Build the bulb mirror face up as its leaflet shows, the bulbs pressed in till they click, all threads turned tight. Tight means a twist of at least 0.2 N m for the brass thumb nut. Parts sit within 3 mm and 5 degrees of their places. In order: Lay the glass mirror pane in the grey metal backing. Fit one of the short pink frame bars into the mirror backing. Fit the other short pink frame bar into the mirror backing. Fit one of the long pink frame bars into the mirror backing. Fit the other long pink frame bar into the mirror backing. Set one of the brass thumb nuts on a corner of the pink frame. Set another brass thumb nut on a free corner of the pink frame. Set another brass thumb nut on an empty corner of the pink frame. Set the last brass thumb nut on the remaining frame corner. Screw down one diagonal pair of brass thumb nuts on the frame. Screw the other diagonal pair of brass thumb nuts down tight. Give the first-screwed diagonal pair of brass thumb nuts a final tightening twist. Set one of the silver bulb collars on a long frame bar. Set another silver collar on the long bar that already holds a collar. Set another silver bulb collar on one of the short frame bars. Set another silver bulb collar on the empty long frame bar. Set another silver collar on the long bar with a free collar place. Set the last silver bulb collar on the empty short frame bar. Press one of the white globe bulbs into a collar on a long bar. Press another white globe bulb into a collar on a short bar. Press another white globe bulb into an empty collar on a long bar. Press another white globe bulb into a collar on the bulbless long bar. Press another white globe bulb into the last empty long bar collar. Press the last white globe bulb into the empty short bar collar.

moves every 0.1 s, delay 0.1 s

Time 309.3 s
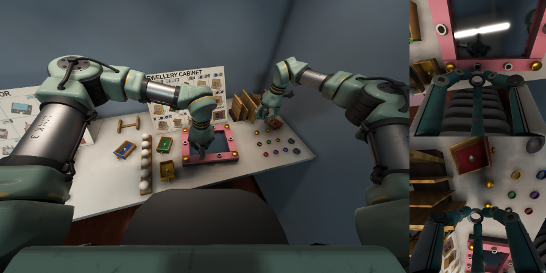C550 R573618382498600506471505404026t500478646i514509646m479512646e598548312 L494617330500600500582500557027t500520646i519489646m481489646e427540324 E500550

hold
hold
L500513501
L500526502
L500532502500499499500
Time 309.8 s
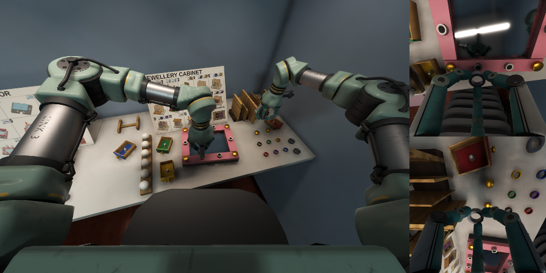C550 R573618382498600506471505404026t500478646i514509646m479512646e598548312 L494619330500600500582500557027t500520646i519489646m481489646e426540324 E500550

L500528501
R498498499 L500522500
L499517499
L499511498
hold
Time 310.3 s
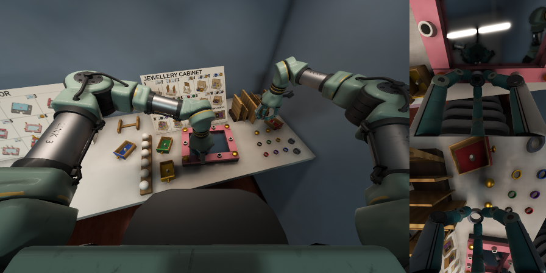C550 R573618382498600506471505404026t500478646i514509646m479512646e598548312 L494629331500600500581500558027t500520646i519489646m481489646e427548325 E500550

L499501499
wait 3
Lt500496498i494504497m505503498
Lt500499499i498501499m502501499
Lt500501500i501500500m499500500
Lt500502500i502499500m498499500
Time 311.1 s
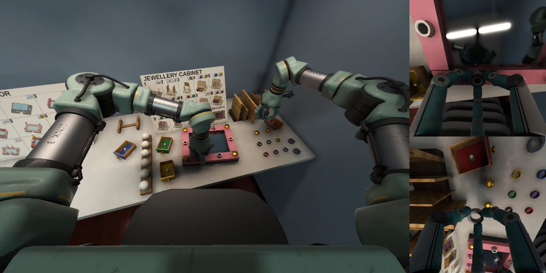C550 R573618382498600506471505404026t500478646i514509646m479512646e598548312 L494630331500600500581500558027t500520646i519489646m480488646e427549325 E500550

Lt500503500i503498500m497498500
Lt500504500i504498500m497498500
Lt500507500i506497500m496497500
Lm497498500
Lt500504500
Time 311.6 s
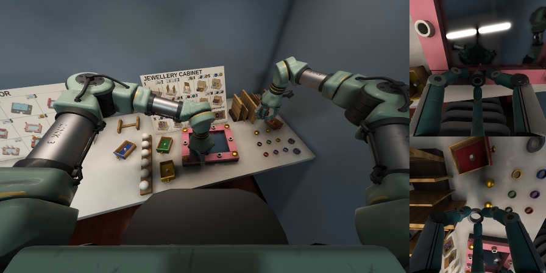C550 R573618382498600506471505404026t500478646i514509646m479512646e598548312 L494630331500600500581500558039t500527646i524486646m476486646e427549325 E500550

Li502499501
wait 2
R486487487t499506498i495498498 L499487499
R473476475 L497474499
R458473463 L483465499
R451478456500499500500 L466465498
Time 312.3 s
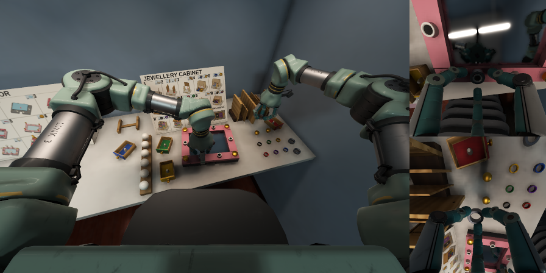C550 R568614378498600506471505404026t500477646i514509646m479512646e599547311 L494626331500600500582500558044t500530646i526485647m474485646e427547324 E500550

R447486453 L449475498i499500500
R445491452 L439485498
R445493452 L433493499
R445494452499499500500 L436497499
R445494452 L453498498
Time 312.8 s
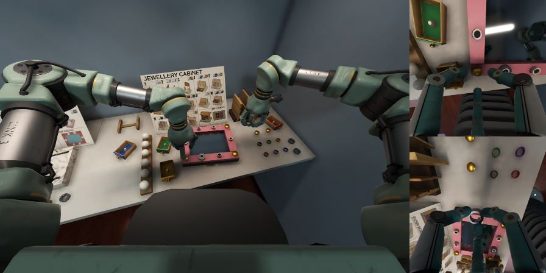C550 R548609360499600506472506404026t500477646i514509646m479512646e602543310 L474618331501600500581499558043t500530646i526485647m474485646e409540319 E500550

R445495452
R446496452 L491499498
R447499452500499501500
R449506454
R453514458
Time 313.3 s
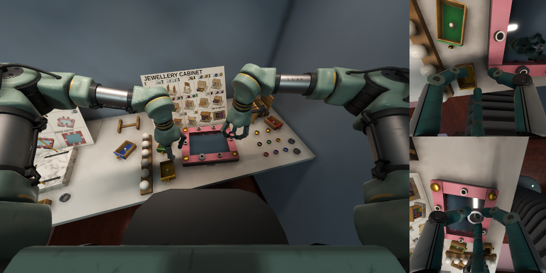C550 R524608340498600506473506404026t500477646i514509646m479512646e592543316 L464618331501600500581499558043t500530646i526485647m474485646e399539314 E500550

R467521470
R482524483
R494518493
hold
hold
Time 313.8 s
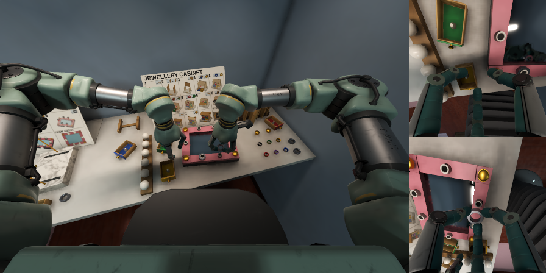C550 R515616332498600506474505404026t500477646i514509646m479512646e586548319 L465618331501600500581499558043t500530646i526485647m474485646e399539314 E500550

hold
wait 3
R501499500
R502499500 L501499499
hold
hold
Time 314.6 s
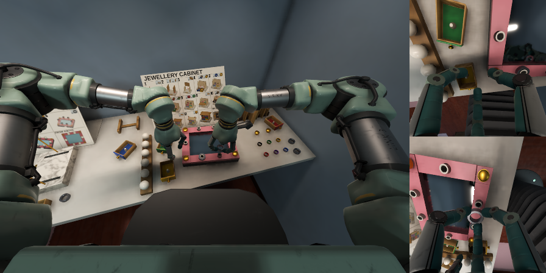C550 R515616333498600506474505404026t500477646i514509646m479512646e586549319 L465618331501600500581499558043t500530646i526485647m474485646e399539314 E500550

hold
R500499499
hold
R500501499
R500513498500499500500
R500526496e497515501
R500532496
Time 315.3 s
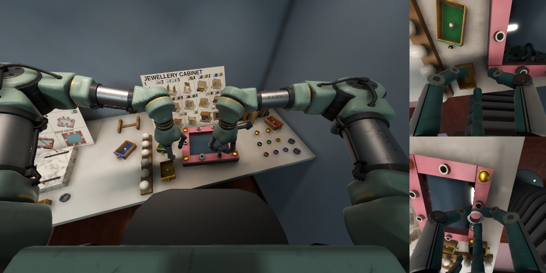C550 R516620332498600506474505404026t500477646i514509646m479512646e586551319 L465618331501600500581499558043t500530646i526485647m474485646e399539314 E500550

R500529497
R500523498500500499500
R500517498i496497498m509493496
R500511498
R501505499 L500498499
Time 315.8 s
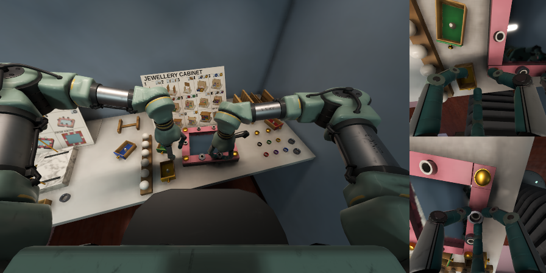C550 R515630332499600506475505403026t500477646i514508646m480512646e584556319 L465618331501600500581499558043t500530646i526485647m474485646e399539314 E500550

hold
hold
R500499499
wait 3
Rt500503499i498499499m504497498
Rt500501500i499500500m501500500
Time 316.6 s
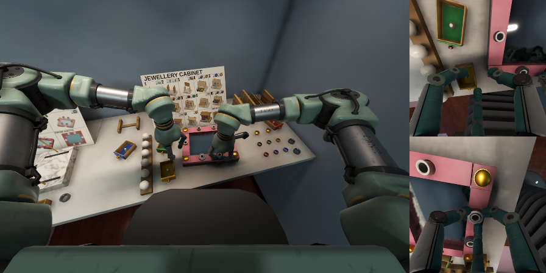C550 R516630332499600506475505403027t500477646i515508646m480512646e584557319 L465618331501600500581499558043t500530646i526485647m474485646e399539314 E500550

Rt500499500i501501500m499501500
Rt500497500i503502500m498501500
Rt500496500i504502500m497501500
Rt500494500i509505500m494503500
Rt500496500i509505500m496502500
Ri508505500m498500500 L501499499
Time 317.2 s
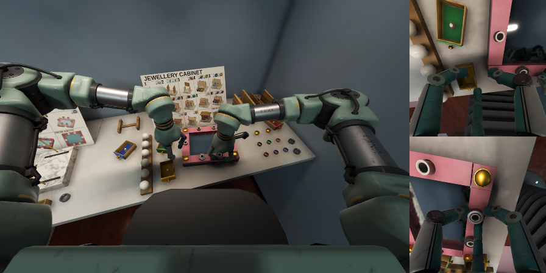C550 R515630332499600506475505403036t500472647i519511646m476514646e584557319 L465618331501600500581499558043t500530646i526485647m474485646e399539314 E500550

Ri506503500
Ri502501500
hold
hold
R500489499 L500478499
R500477499 L500458499
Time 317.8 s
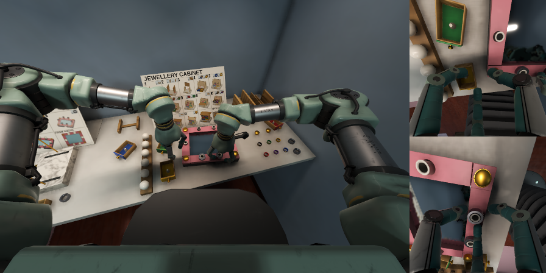C550 R515630332499600506475505403045t500470647i527515646m474515646e584557319 L465618331501600500581499558043t500530646i526485647m474485646e399539314 E500550

R500461499 L500439499
R501450499 L500437498
R500443499 L500453498
R500441499 L500473498
R500440499
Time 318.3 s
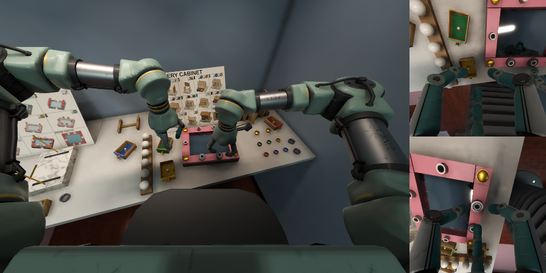C550 R515614332499600506475506403045t500470647i527515646m474515646e585545319 L465598331501600501581499558043t500530646i526485647m474485646e398527311 E500550

R500443499
R500458499
R500476499
hold
hold
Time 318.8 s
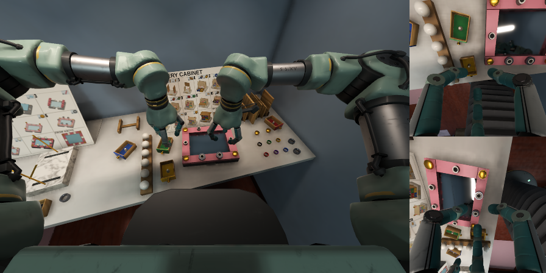C550 R515597332499600506474505403045t500470647i527515646m474515646e585535318 L465597331501600500581499558043t500530646i526485647m474485646e398526311 E500550

hold
B500501500
B499508508
B497522523
R497498498500500500500 B494537539
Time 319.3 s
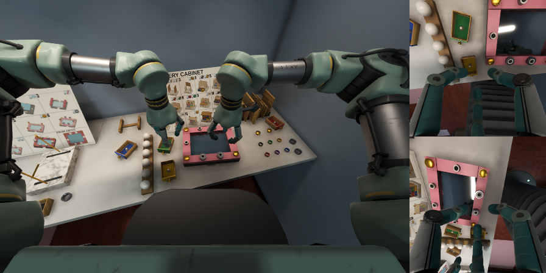C550 R514597332498600506474505403045t500470647i527515646m474515646e582535317 L464597331499600500581500558043t500530646i526485647m474485646e395526310 E500550

B492549551
B490555558
B490556559
R503499498 B492549552
B494538540
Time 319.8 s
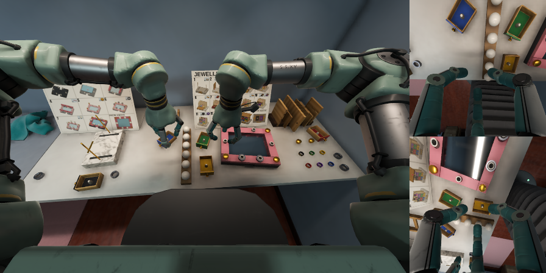C550 R516596332499600505475505403045t500470647i527515646m474515646e591535316 L465597331501600500581499558043t500530646i526485647m474485646e404526312 E500550

B496522525
B499511513
B502513514
B504526527
B504541543
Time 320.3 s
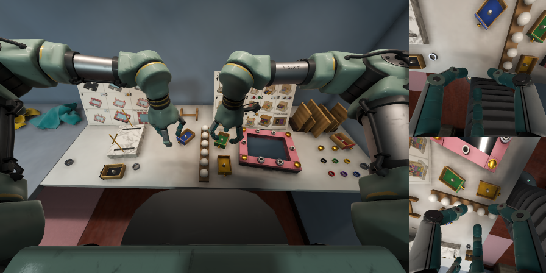C550 R514597332497600506474505403045t500470647i527515646m474515646e581535318 L464597331499600500582501558043t500530646i526485647m474485646e394526311 E500550

B505551554
B505556559
B505554557
B504546549
B503533536
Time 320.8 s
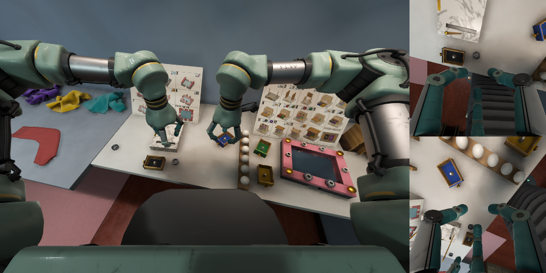C550 R516596331500600505475505403045t500470647i527515646m474515646e589535317 L466597331502600500581499558043t500530646i526485647m474485646e401526310 E500550

B501518520
hold
hold
hold
hold
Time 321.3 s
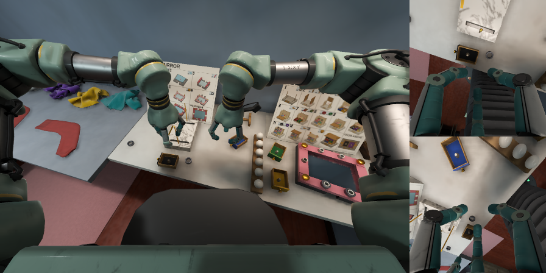C550 R516596332498600506474505403045t500470647i527515646m474515646e586535317 L465597331500600500582500558043t500530646i526485647m474485646e398526311 E500550

hold
hold
hold
hold
R500500499500499500500t500499500m499501500 L499500500t500501501i501499500m499500501
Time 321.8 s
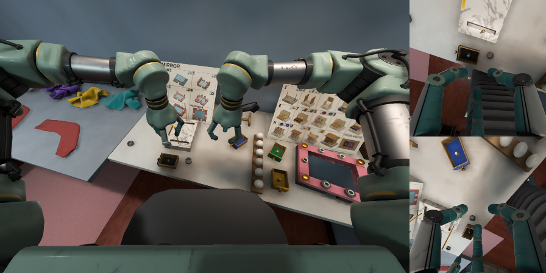C550 R515596332499600505475505403045t500470647i527515646m474515646e586535318 L465597331501600500581499558043t500530646i526485647m474485646e398526310 E500550

R490505499500492500500 L483505506500503500500
R478512499499485500500 L463511514500506500500t500501500
R468517499499479500500 L448516520500508500500i501500500
R464519499499477499500 L441518523500508500500
R463519499499476499500 L440518523500509500500
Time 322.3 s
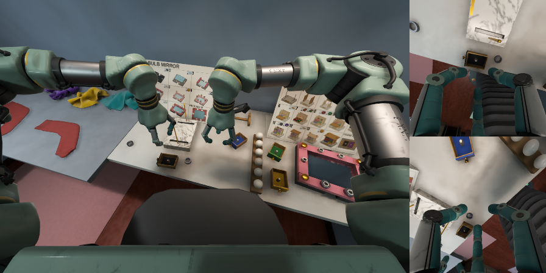C550 R507601332498600504493504400046t500469647i527515646m473515646e578537321 L451602337501600500585499552046t500531647i527484647m473485647e389529305 E500550

R465519498499475499500 L440518523500509501500
R466520498499475500500 L441518522500509501500
R466520498499475500500 L442518522501509501500
R466521499499476500500 L442518523501509500500
R466522499499476499500 L442518523501509501500
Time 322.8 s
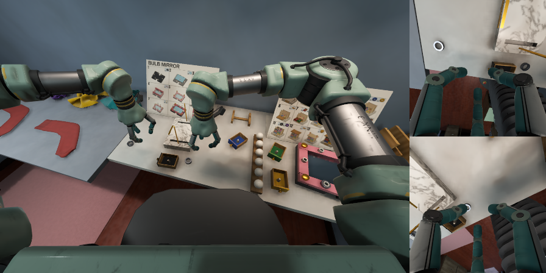C550 R495609332498600502524502403046t500469647i527515646m473515646e566540324 L430609345500600500591500542046t500531647i527484647m473485647e380533299 E500550

R467523499500476499500 L442520523500509501500
R469524498500475499500 L443522522500509501500
R473527498500475500500 L447528520500509501500
R478530498500477500500 L454533518501509500500
R486530499500483500500 L469534511
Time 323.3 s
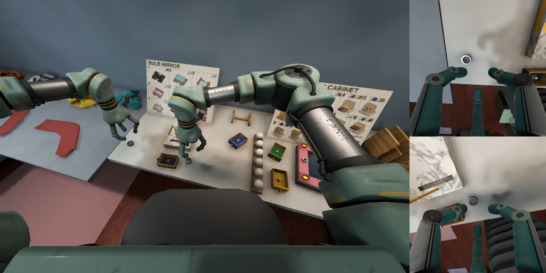C550 R482619332500600500556500417046t500469647i527515646m473515646e552545325 L407618355500600499595500530046t500531647i527484647m473485647e376539295 E500550

R493528499 L484530506
R498518499 L495519501
hold
R501502499
hold
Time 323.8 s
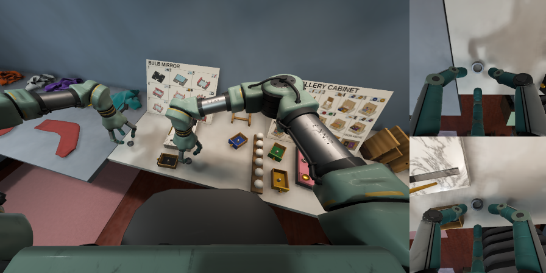C550 R479628332500600500565500424046t500469647i527515646m473515646e547551325 L401628357500600500596500526046t500531647i527484647m473485647e375545295 E500550

hold
hold
R500511498 L501510500500500501500
R500522498 L502522500
R500528498 L502528500
R500526499 L501526499
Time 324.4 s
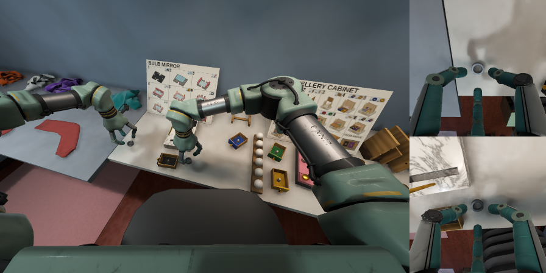C550 R479631332500600500565500424046t500469647i527515646m473515646e547553326 L401631358500600500596500526046t500531647i527484647m473485647e376547296 E500550

R500521499500500500500 L501521499
R501517498 L501517498
R501511498 L501511498
hold
hold
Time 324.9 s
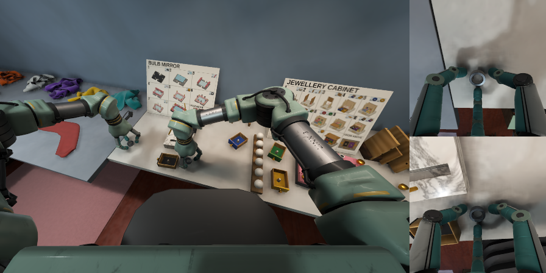C550 R479640332500600500565500424046t500469647i527515646m473515646e546560325 L401640358500600500596500527046t500531647i527484647m473485647e377552298 E500550

hold
Rt500504500i497499500m503498500 Lt500496500i496502500m504502500
Rt500505500i497498500m504498500 Lt500495500i495503500m505503500
Rt500505500i497498500 Lt500495500
Rt500505500i497498500m504498500 Lt500495500i495503500m505503500
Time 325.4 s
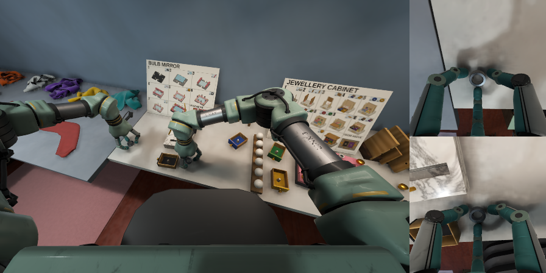C550 R478640332500600500565500424040t500473647i524514646m476514646e545560325 L401640358500600500596500527039t500527646i524486647m476486647e377552298 E500550

Rt500505500i497498500m504498500 Lt500495500i495503500m505503500
Rt500505500i497498500m504498500 Lt500495500i495503500m505503500
Rt500505500i497498500m504498500 Lt500495500i495503500m505503500
Rt500505500i497498500m504498500 Lt500499499i498501499m502501499
Rt500503500i496498500m504497500 Lt500496498i494503497m506503497
Rt500503499i498499499m503498499 Lt500494497i491505495m510505495
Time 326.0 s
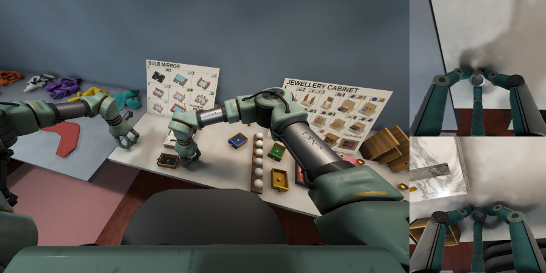C550 R478640332500600500565500424029t500479647i520512646m481512647e545560325 L401640358499600500596501527029t500521647i519489647m480489647e377552298 E500550

Rt500506497i493496497m507496496 Lm509505496
Rt500507496i492496496m508495495
Rt500507497m508495496
Li492504497
Rt500506498i493496497 Lm508505497
